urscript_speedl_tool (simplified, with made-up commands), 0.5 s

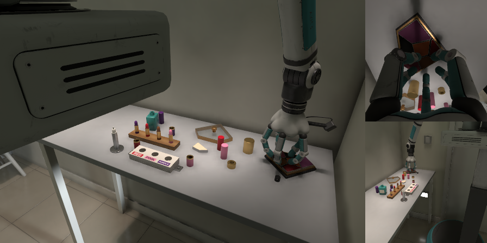R 298 413 572, 0 100 0, -97 0 -24, 45, tips 0 -31 146, 29 -10 146, 18 24 146, -18 25 146, -29 -10 146. Base. Camera 454, -1 46 89, 100 1 0

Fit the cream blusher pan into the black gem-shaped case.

speedl(in_tool([-0.103, 0.158, -0.068, 0.01, 0.00, 0.73]), a=5)
rq_move(135)
set_thumb([0.000, -0.025, 0.002])
set_index([0.023, -0.007, 0.002])
set_middle([0.015, 0.022, 0.000])
set_ring([-0.016, 0.020, 0.000])
set_little([-0.024, -0.007, 0.002])
set_base([0.000, 0.000, 0.000])
